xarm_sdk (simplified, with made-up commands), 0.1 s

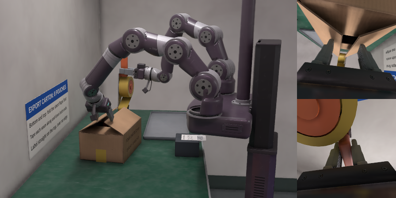R 570 -241 355, 99 8 8, -8 100 0, 26. L 531 66 194, 5 -67 -74, 100 7 0, 60. Base. Camera -183 1514 658, 32 -92 -23, -94 -33 0
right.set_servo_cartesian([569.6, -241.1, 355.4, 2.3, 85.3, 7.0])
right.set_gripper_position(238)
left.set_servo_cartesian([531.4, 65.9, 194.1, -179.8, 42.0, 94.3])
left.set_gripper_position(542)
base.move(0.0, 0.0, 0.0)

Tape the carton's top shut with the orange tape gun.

right.set_servo_cartesian([569.1, -239.2, 322.2, 4.1, 86.4, 8.8])
right.set_gripper_position(1)
left.set_servo_cartesian([531.7, 65.8, 163.7, -180.0, 41.8, 94.2])
base.move(-0.1, 0.0, 0.0)
